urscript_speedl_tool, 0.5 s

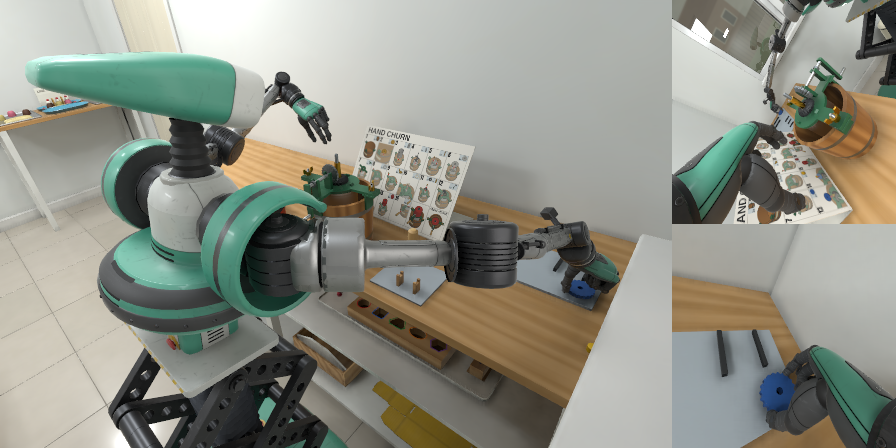R 534 640 686, 0 99 17, 100 -1 3, 35, tips 15 11 124, 15 79 126, 6 43 67, -10 40 60, -21 40 54. L -88 392 1199, 37 93 -3, -50 22 84, 76, tips 16 -1 124, 24 -93 126, 6 -92 125, -10 -40 66, -21 -39 60. Base. Camera 669, -5 52 86, 100 9 0

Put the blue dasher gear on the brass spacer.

speedl(in_tool([0.055, -0.047, -0.111, 0.00, 0.00, -0.02]), a=5) # right
rq_move(201) # right
set_thumb([0.000, 0.000, 0.000]) # right
set_index([0.000, 0.000, 0.000]) # right
set_middle([0.000, 0.002, -0.007]) # right
set_ring([-0.002, 0.003, -0.004]) # right
set_little([-0.001, 0.002, -0.002]) # right
speedl(in_tool([0.000, 0.000, 0.000, 0.00, 0.00, 0.00]), a=5) # left
rq_move(53) # left
set_thumb([0.000, 0.000, 0.000]) # left
set_index([0.000, 0.000, 0.000]) # left
set_middle([0.000, 0.000, 0.000]) # left
set_ring([0.000, 0.000, 0.000]) # left
set_little([0.000, 0.000, 0.000]) # left
set_base([0.000, 0.000, 0.000])
